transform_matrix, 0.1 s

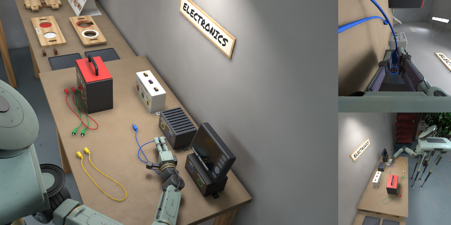R 736 206 48, 21 98 -3, 0 3 100, 13. Base. Camera 210 -703 1146, 39 64 -66, 89 -44 10
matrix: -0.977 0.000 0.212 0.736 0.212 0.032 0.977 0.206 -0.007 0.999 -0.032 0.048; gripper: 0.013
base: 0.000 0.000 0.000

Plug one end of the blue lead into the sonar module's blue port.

matrix: -0.977 0.000 0.215 0.737 0.215 0.032 0.976 0.206 -0.007 0.999 -0.031 0.047; gripper: 0.000
